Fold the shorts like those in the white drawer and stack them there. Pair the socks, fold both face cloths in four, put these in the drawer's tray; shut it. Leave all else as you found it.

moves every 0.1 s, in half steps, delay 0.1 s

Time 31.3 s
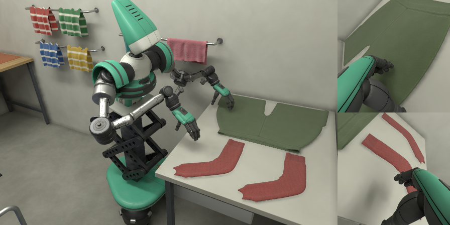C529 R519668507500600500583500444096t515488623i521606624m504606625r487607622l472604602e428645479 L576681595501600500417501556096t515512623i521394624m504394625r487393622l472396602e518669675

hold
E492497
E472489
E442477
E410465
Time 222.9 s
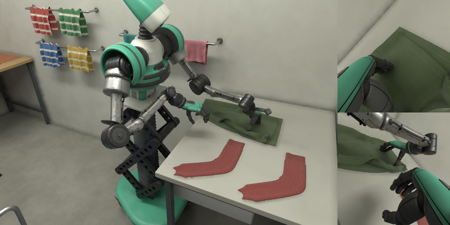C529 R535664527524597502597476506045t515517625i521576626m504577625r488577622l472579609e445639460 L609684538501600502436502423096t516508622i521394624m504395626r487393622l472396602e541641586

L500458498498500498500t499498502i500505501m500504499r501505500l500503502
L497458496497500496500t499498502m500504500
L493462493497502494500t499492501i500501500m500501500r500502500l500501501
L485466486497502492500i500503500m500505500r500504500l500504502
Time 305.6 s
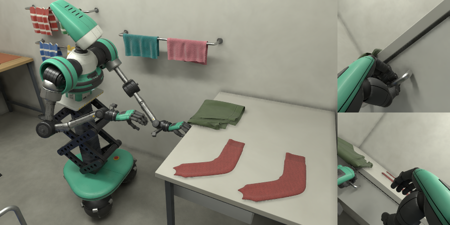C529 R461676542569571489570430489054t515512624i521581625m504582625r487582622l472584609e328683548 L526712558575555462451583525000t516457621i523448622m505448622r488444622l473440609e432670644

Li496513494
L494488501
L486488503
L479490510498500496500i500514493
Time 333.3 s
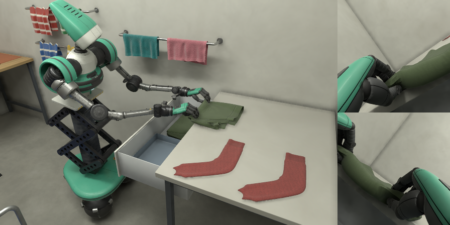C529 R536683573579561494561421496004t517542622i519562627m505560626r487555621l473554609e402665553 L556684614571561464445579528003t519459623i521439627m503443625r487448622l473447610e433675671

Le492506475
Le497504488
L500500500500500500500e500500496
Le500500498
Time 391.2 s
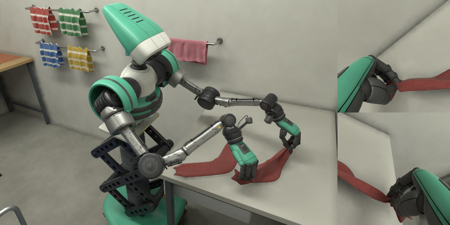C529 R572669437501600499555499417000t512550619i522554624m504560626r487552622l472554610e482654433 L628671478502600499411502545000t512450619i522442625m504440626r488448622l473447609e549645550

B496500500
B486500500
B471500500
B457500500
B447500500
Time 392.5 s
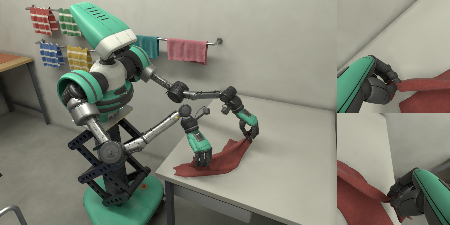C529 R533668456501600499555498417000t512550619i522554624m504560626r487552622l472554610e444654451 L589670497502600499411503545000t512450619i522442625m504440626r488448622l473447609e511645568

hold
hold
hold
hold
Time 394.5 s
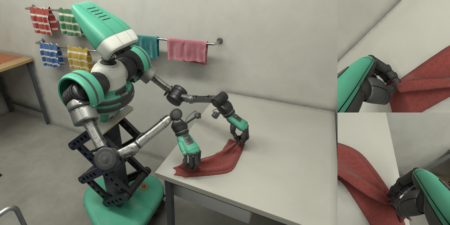C529 R522677462501600499551498414000t512550619i522555625m504560626r487552622l472554610e436661452 L579679501501600499413502550000t512450619i522442625m504440626r488448622l473447609e508655579

R480518510500502500500 L482520509
R484516508500504500500 L486516507
R487512506 L488512503
R493506504 L495504503500502500500
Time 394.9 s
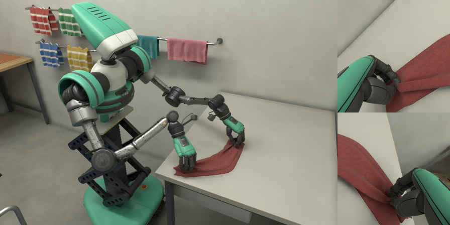C529 R518681464501600499549498413000t512550619i522555625m504560626r487552622l472554610e432663452 L575683503501600499414502550000t512450619i522443625m504440626r488448622l473447609e506658582

L498502501
hold
R500500500
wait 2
R503500496 L503500496
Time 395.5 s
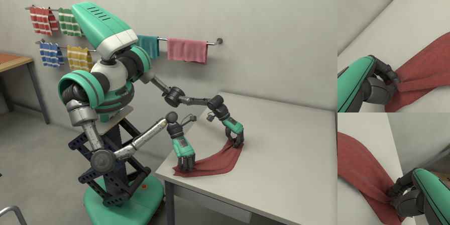C529 R517682464501600498549498413000t512550619i522555625m504560626r487552622l472554610e432664452 L575684503502600499414502551000t512450619i522443625m504440626r488448622l473447609e505658582

R504500494 L505500496
R505502493 L505500493
R505502493 L505500493
R505500496
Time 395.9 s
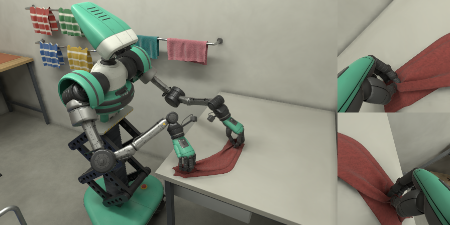C529 R518682463501600499549498413000t512550619i522555625m504560626r487552622l472554610e432663452 L576684502501600499414502551000t512450619i522443625m504440626r488448622l473447609e506658581

L502500499
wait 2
Lt508471482i497524489
Rt507520489i498484493m500488495r500501500l500502500 Lt507480489i497519492m501512494r500499500l499498500
Rt504501500i499496498m500494498r500505500l500505500 Lt504499500i498508497m501506497r500495500l499495500
Rt503485504i500505500m500500499r500508499l500507500 Lt503515504i499498499m501500499r500492499l500492500
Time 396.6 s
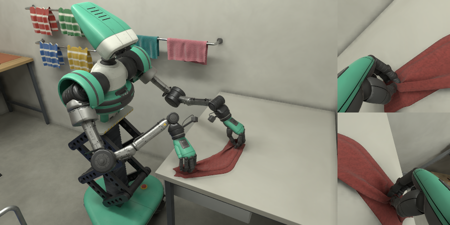C529 R519682463501600499549498413000t511550620i521555625m503560626r487552622l472555610e432663452 L576684501501600499414502551000t511450620i521442626m503440626r488448622l473446609e506657581

Rt504482505i500506501m501501499r500508500l500506499 Lt504518505i500497500m501499499r500492500
Rt505481505i500505501r500505500l500505500 L500502500t505518505i500497500r500495500l500495500
Rt502491502i500504501m500502500r500503500l500504500 Lt502511502i500497500m500498499r500497500l500496500
Rt500496500i500503500m500504500r500504500l500505500 L498500501t500505500i500495500m500496500r500496500l500495500
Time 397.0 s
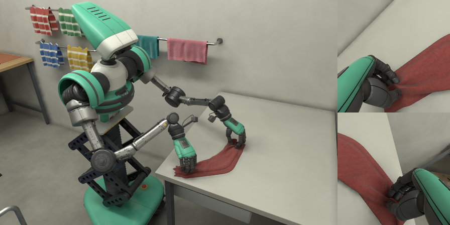C529 R519682463501600499549498413012t515533624i521560625m504560625r487560622l473561609e432663452 L576684501501600499414502551012t515466624i521440625m504440625r488439622l473438609e506658581

R498500501 Lt499501499i500495500m500495500r500497500
Rt499500500 Li500495500
Rt500499500i500502500m500502500r500502500l500502500 Lt500502500i500494500m500495500r500497500l500497500
Rt500497500i500504500m500503500r500503500l500503500 Lm500495500r500497500
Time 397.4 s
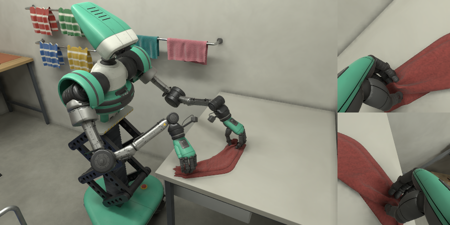C529 R519682463501600499549498413019t515529625i521563625m504564625r487564622l473566609e432663452 L576684501501600499414502551021t515471624i521434625m504435625r488436622l473434609e506658581

Ri500503500 L500500500t500502500i500496500m500498500
Li500498501m500501501
Rt500498500i500502500m500502500r500502500l500502500 Lt500504500i500496501m500498501r500496500l500496500
Rt500497500i500503500m500503500r500503500l500504500 Lm500498500
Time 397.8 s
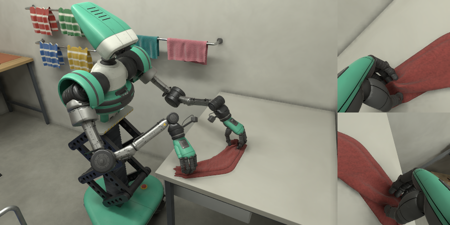C529 R519682463501600499549498413026t515526624i521567625m504567625r487567622l473569609e432663452 L576684501502600499414502551028t515474624i521429626m504432625r488432622l473430609e506658581

R500500500i500503500r500503500l500503500
Lm500499500
Rt500498500i500502500m500502500r500502500l500502500 Lt500503500i500497500m500497500r500497500l499497500
Rt500496500i500504500m500504500r500503500l500504500 Lt500503500m500496500
Ri500503500r500503500l500503500 Li500497499m500497500
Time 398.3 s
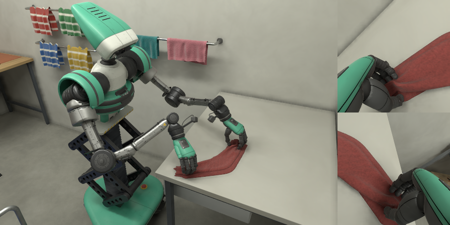C529 R519682463501600499549498413032t515523624i521570625m504570625r487571622l473573609e432663452 L576684501502600499414502551035t515478624i521426626m504429625r488428622l473426609e506658581

Ll500499500
Rt500498500i500502500m500502500r500502500l500502500 Lt500503500i500497499m500497500r500497500l500497500
Rt500497500i500503500m500503500r500503500l500503500 L499500503t500504500i500497500m500496500l500496500
Ri500503500r500503500l500503500 Lt500503500i500499500r500497500l500497500
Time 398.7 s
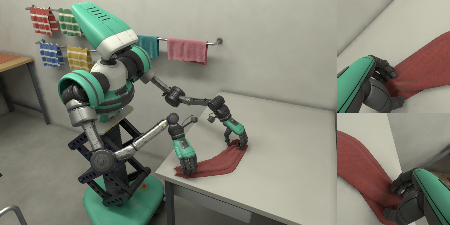C529 R519682463501600499549498413038t515520624i521573625m504573625r487574622l473576609e432663452 L576684501501600499414502551039t515480624i521424625m504427625r488426622l472424609e506658581

Li500501501
Rt500498500i500502500m500502500r500502500l500502500 L500500500t500503500i500499501m500496501r500497500l500497500
Rt500496500i500503500m500504500r500503500l500503500 Lt500504500i500497501m500495501r500497500
Ri500503500m500503500r500503500l500503500 Lt500503500i500497500m500495500
Lm500496500
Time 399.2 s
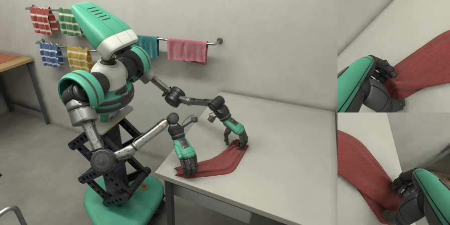C529 R519682463501600499549498413046t514517624i521577625m504578625r487578622l472580609e432663452 L576684502502600499414502551048t515484624i521422626m504421626r488421622l472419609e506658581

hold
Lm500499500
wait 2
Lm500501500
R499490498497498499500 L501494502
R498472496495492498500 L500478504499498498500i499500500
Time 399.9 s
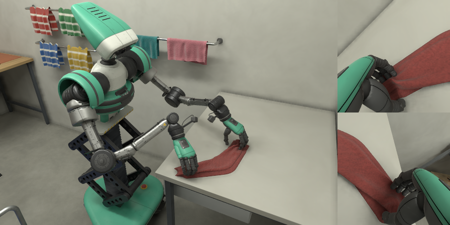C529 R519682463501600498549498413050t514514624i521579625m504579625r487580622l472582609e432663452 L576684502502600499414502551051t515486624i521420625m504419625r488421622l472419609e506658581

R498456492493486495500e497484475 L501462511498496496500m500501500
R496446487492480493500 L500452518497496495500i500501500m500501500
R492448479490476494500 L501452524496496493500
R489454472492472493500 L502456530496496493500
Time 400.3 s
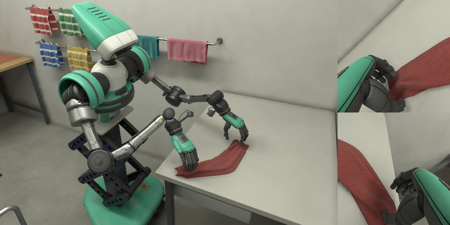C529 R518673460505600493559491420050t514514624i521579625m504579625r487580622l473582609e431661448 L576676504505600498413505549050t515486624i521420625m504420625r488420622l472419609e506658583

R486462467495472494500 L503460538495496494500
R482466460495472494500 L504464545495496494500
R480472454495474494500 L503468552496496493500
R475476450495474494500 L505472560496498493500
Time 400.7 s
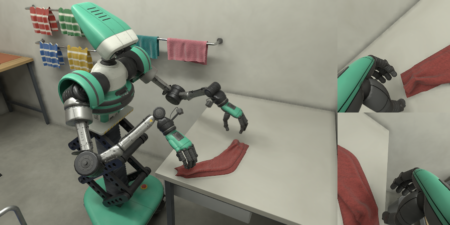C529 R515665452512599490574484434050t514514624i521579625m504579625r487580622l473582609e422657440 L577668513510599494412512546050t515486624i521421625m504420625r488420622l472419609e506658589

R476484452495476494500 L507478559496498493500
R480490459496480495500 L507486550497498495500
R486496471496486497500 L503492534e497498530
R493498486 L501498515500498500500e499496516
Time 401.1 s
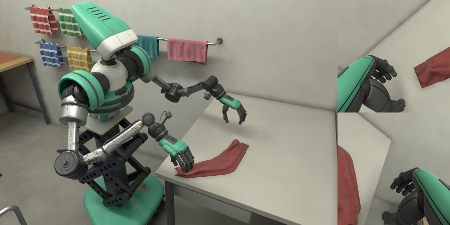C529 R511662443518598489583479449050t514514624i521579625m504579625r487580622l473582609e406650432 L578664525516598492412517544050t515486624i521421625m504420625r488420622l472419609e505659600

hold
R500500500
hold
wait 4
R498494501 L500494500
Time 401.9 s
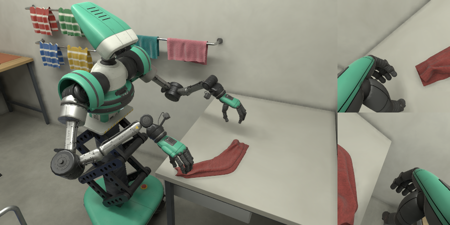C529 R510662442518598489583479449050t514514624i521579625m504579625r487580622l473582609e406650431 L579664525515599492412517544050t515486624i521421625m504420625r488420622l472419609e505659601

R498482501e501492506 L500480500499500498500e496488495
R498466501e499484516 L500464500e490472494
R498454501e499474521 L498452501e488456493
R496448502e502470521 L496448502e489452492
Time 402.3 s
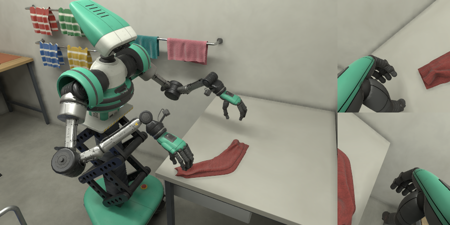C529 R510657442518598489583479449050t514514624i521579625m504579625r487580622l473582609e406648433 L579658525516598492412518543050t515486624i521421625m504420625r488420622l472419609e504656600

R498446501e503468519 L498446501e491450491
R500456500500500500500e499466516 L500454500500500500500e490452494
R500462500e496466515 L500460500e489454496
R500458500e498466514 L500460500e491454495
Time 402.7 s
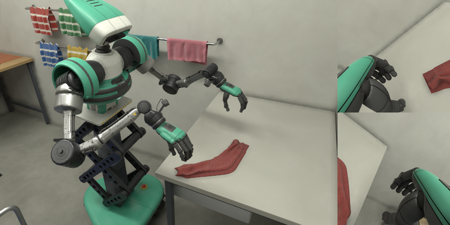C529 R510646443518598489583479449050t514514624i521579625m504579625r487580622l473582609e406641437 L578647525516598492412518544050t515486624i521421625m504420625r488420622l472419609e502645598

R500458500e500466513 L500458500e491454495
R500462500e498466514 L500460500e491456495
R500464500e498466514 L500464500e491456495
R500464500e501466515 L500464500e491456495
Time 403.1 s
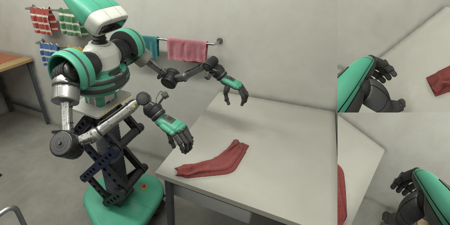C529 R510636442518598489583478449050t514514624i521579625m504579625r487580622l473582609e406632441 L579637525516598492412518544050t515486624i521421625m504420625r488420622l472419609e500633597

R500462500e502468517 L500462500e490456494
R500466500e500470518 L500468500e490458494
R498480501501500502500e498476519 L500480500e488466495
R498496501e499494516 L500494500501500502500e493486495
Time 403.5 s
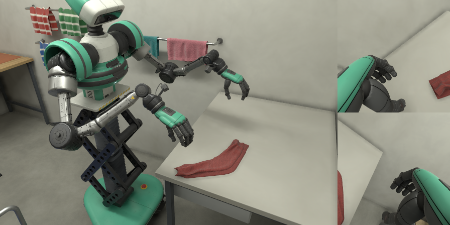C529 R510630442518598489583479449050t514514624i521579625m504579625r487580622l473582609e406627443 L579631525516598492412518544050t515486624i521421625m504420625r488420622l472419609e498626596

hold
hold
hold
R500496500 L500496500
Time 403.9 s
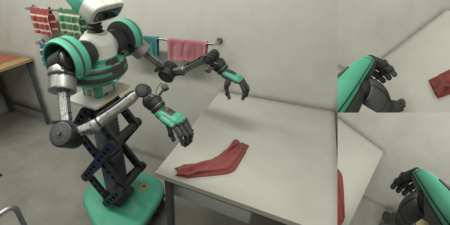C529 R510630442518598489584479449050t514514624i521579625m504579625r487580622l473582609e406626445 L579631525515599492412517544050t515486624i521421625m504420625r488420622l472419609e497625595

R499494503 L496494500499500498500
R501482511498500496500 L484480499497500495500
R503466519496500493500t501501500i500499500m500499500r500499500l500499500 L471466496496500493500t500499500i500501500
R505450529495498489500 L454450493495500489500m500501500
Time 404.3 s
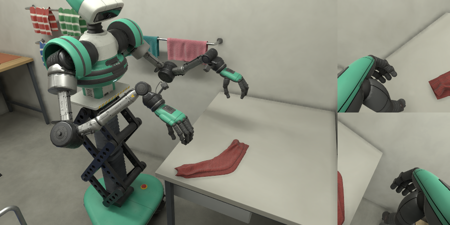C529 R510628444519597488583477449050t514514624i521579625m504579625r487580622l473582609e406626445 L577629525518598491412520543050t515486624i521421625m504420625r488420622l472419609e497625596

R507438537492496488500t500502500m500501500 L445438492493500486500m500501500r500501500l500501500
R508434539491496487500t500501500m500499500 L440434492492502484500t500494500i500503500m500501500
R508436539493496486500i500499500m500500501r500499500l500499500 L440434492493502486500t500499500i500501500l500501500
R508436539493496486500m500499500 L439436490493500486500t500495500i500503500m500502500r500501500
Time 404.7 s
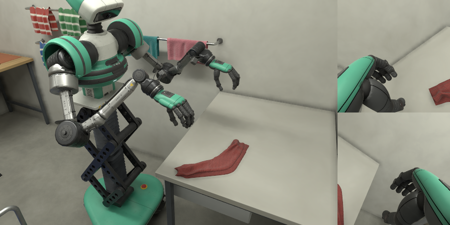C529 R512615451529594484582467453048t515516624i521578625m504579625r487579622l472581609e411626446 L565616523528595486415531543045t515482624i521423626m504421625r488421622l472419609e494628598

R508436539493496486500t500501500l500499500 L441434489493500486500t500501500i500500499l500501500
R506436539494496487500m500499500 L442434491493500486500i500499500
R507436537492496488500i500499500r500499500l500499500 L440434492493500486500i500499500r500501500l500501500
R508436539491496487500t500505500i500497500m500499500 L440436492493502486500
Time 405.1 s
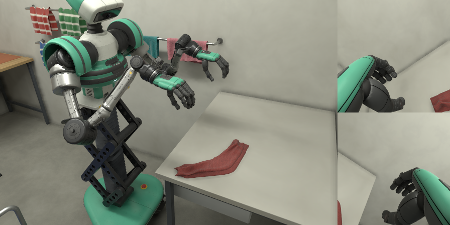C529 R514601459538590480579457457046t515516624i521578626m504578625r487578622l472580609e418624447 L553602521539590481419543540045t515482624i521423625m504423625r488422622l472420609e494628597

R507438537493496486500t500501500i500499500 L444438490491502487500t500499500r500501500l500501500
R504450531495498489500m500499500 L454448492495500489500t501500500i500501500
R504462522496498493500e524484499 L466462494496500493500
R503480512 L483480497498500496500
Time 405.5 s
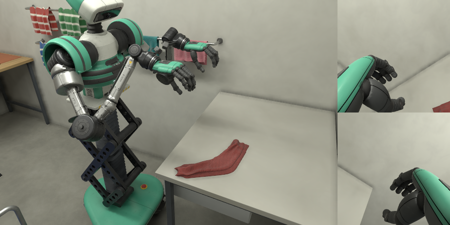C529 R515590466546585476576448461044t515518624i521576626m504577625r487577622l472579609e426621448 L542590519547585477424552538044t515483624i521423625m504423625r488423622l473421609e495627593

L495494498499500498500
Lt499500500
hold
hold
B500500504
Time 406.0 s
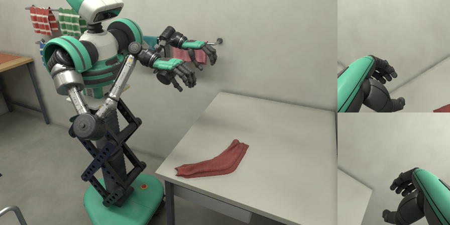C529 R516588467547585476576447462044t515518624i521576626m504577625r487577622l472579609e427620448 L541588518548584476425554538044t515483624i521424625m504423625r488423622l473421609e495627592

B501499511
B502498519
B504498525
B505497532
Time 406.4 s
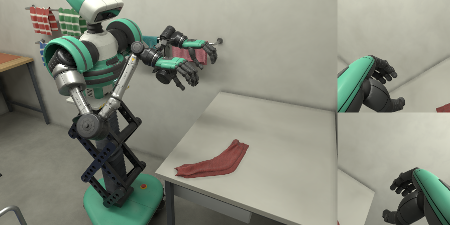C529 R519588471548585478577447465044t515518624i521576626m504577625r487577622l472579609e430620448 L542588523549584478423554535044t515483624i521424625m504423625r488423622l473421609e494627594

B505497539
B505496546
B506496552
B508495558
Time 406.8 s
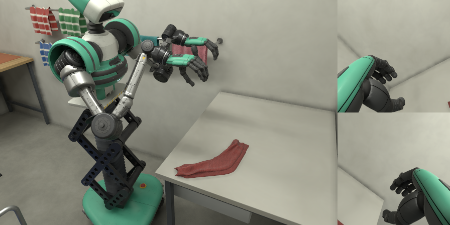C529 R529588481550585484581447475044t515518624i521576626m504577625r487577622l472579609e443620448 L546588536551585484419553525044t515483624i521424625m504423625r488423622l473421609e490627601

B508495563
B509494567
B509494571
B510494576
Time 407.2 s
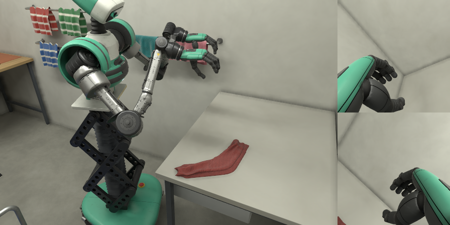C529 R542588501552585494584447490044t515518624i521576626m504577625r487577622l472579609e463620452 L548588558553584494416553510044t515483624i521424625m504423625r488423622l473421609e481627610

B510494579
B511494581
B511494583
B511493585
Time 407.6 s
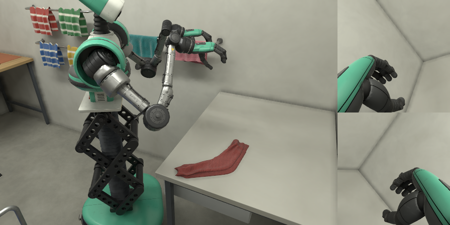C529 R553588528552585506584447511044t515518624i521576626m504577625r487577622l472579609e487620461 L545588585553584507416554489044t515483624i521424625m504423625r488423622l473421609e468627620

B511493586
B511493585
B511493585
B511493584
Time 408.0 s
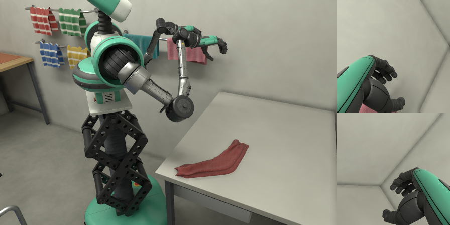C529 R557588559549585519579447532044t515518624i521576626m504577625r487577622l472579609e510620478 L535588612550584520422553469044t515483624i521424625m504423625r488423622l473421609e451627626

B511494582
B510494579
B510494576
B509494572
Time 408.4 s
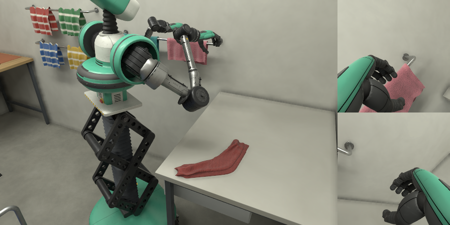C529 R553588589543585531569447550044t515518624i521576626m504577625r487577622l472579609e527620499 L519588635543585531431553451044t515483624i521424625m504423625r488423622l473421609e434627628

B509495568
B508495563
B508495558
B507495553
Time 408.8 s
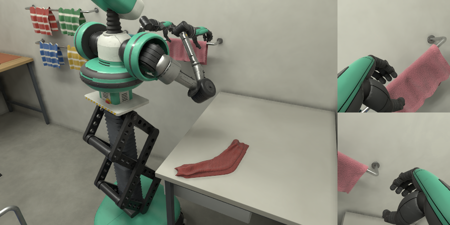C529 R544588612536585538558447562044t515518624i521576626m504577625r487577622l472579609e537620519 L502588650536584539443553438044t515483624i521424625m504423625r488423622l473421609e420627627

B506496547
B505497540
B504497533
B503498527
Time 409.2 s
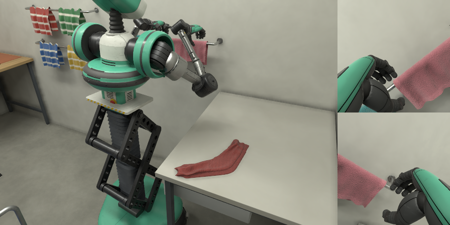C529 R536588626531585543549447569044t515518624i521576626m504577625r487577622l472579609e542620534 L489588659531584544451553431044t515483624i521424625m504423625r488423622l473421609e410627624

B502499520
B502499512
hold
hold
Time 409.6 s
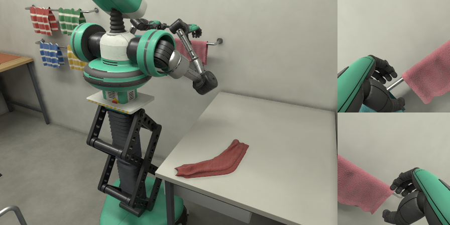C529 R533588631528585544545447572044t515518624i521576626m504577625r487577622l472579609e543620541 L484588661528584545455554428044t515483624i521424625m504423625r488423622l473421609e406627623

hold
hold
hold
hold
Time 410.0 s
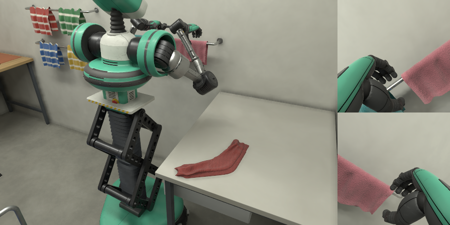C529 R533588631528585545545447572044t515518624i521576626m504577625r487577622l472579609e543620541 L484588661528584545455554429044t515483624i521424625m504423625r488423622l473421609e406627623

hold
R509498511497498502500 L509498506
R518496522493498504500t500499500i500501500m500501500r500501500l500501500 L518496515500498500500t500501500i500499500r500499500l500499500
R529496532491496505500 L526494524498496501500
R534498540490496506500t500498500i500501500 L531496528498496501500t500502500m500499500
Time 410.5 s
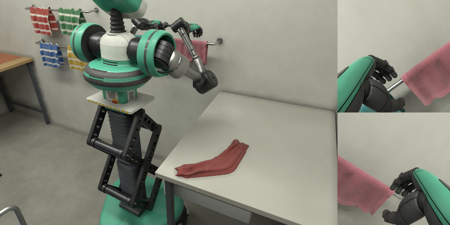C529 R534588633527586543546450573044t515517624i521576626m504577625r487577622l472579609e543619543 L486588663528585546455553428044t515483624i521424625m504423625r488423622l473421609e408626623

R536496543488496507500i500501500 L534496528498496501500i500499500l500499500
R536496543488494507500i500501500m500501500r500501500l500501500 L532498529498494501500i500499500r500499500
R535500542486494508500 L528500527498494501500m500499500
R533504543485496509500 L527504525498496501500
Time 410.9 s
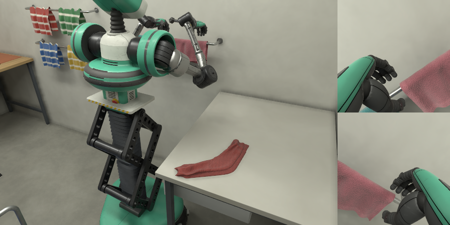C529 R543587643520592535545460580047t515516624i521578626m504578625r487579622l472581609e543613551 L493587670525586545458551425047t515484624i521422625m504422625r488422622l473420609e415622625

R533510543482496509500 L526514526500496500500
R531518539482496509500 L525522525499496498500
R524522532485496509500 L519526519497496499500
R517518524488496507500 L513520513
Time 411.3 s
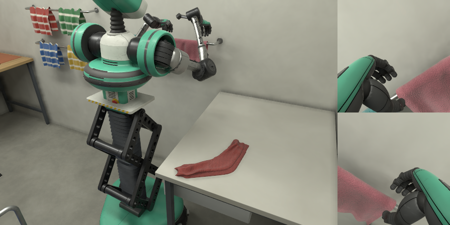C529 R549590650513596524545473585048t515516624i521578626m504578625r487579622l472581609e543608556 L498590675524586544460550424048t515485624i521422625m504422625r488421622l473420609e417621625

R510510513 L506510506
hold
L499500498
hold
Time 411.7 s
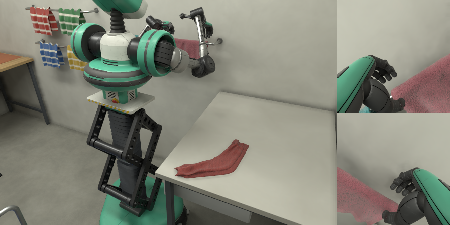C529 R551592654509598519544479587048t515516624i521578626m504578625r487579622l472581609e542605558 L500593676523587544460550423048t515485624i521422625m504422625r488421622l473420609e418622625

L500500500t500499500r500501500l500501500
R501504502 L502504503i500501500m500501500
R502508503 L503510505t500497500i500503500m500503500r500503500l500502500
R503512505 L502516508500498500500t501495500m500501500l500502500
